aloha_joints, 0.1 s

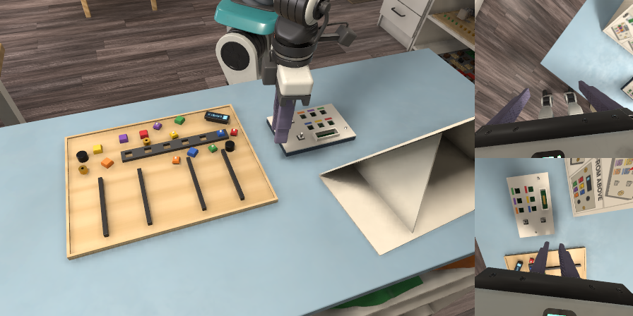R joints 129 24 123 111 60 37 -136, 233 -565 84, 1 1 -100, 47 -88 0, 25. L joints 99 12 -87 88 99 -95 77, 441 0 234, 0 0 -100, 0 -100 0, 128. Torso joints 389. Base. Camera 342 -1037 552, -25 60 -76, 91 41 3
[1.725, 0.210, -1.516, 1.539, 1.720, -1.661, 1.342, 1.00, 2.246, 0.422, 2.155, 1.936, 1.041, 0.641, -2.378, 0.20, 0.389, 0.000, 0.000, 0.000]

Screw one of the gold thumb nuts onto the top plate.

[1.726, 0.209, -1.516, 1.539, 1.720, -1.661, 1.342, 1.00, 2.233, 0.526, 2.054, 1.850, 1.022, 0.707, -2.334, 0.20, 0.389, 0.000, 0.000, 0.000]
